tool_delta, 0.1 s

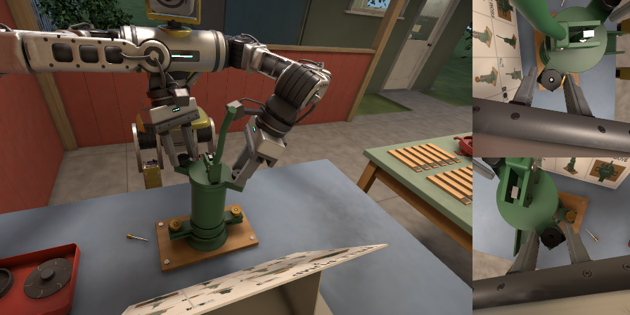R -86 317 426, 28 93 -24, -66 0 -75, 38. L 41 317 384, -37 93 -4, -9 1 100, 38. Base. Camera 570, 6 58 81, 99 -11 0

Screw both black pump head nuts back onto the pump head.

R500500500520500451500 L500501500519500451500 B500500500
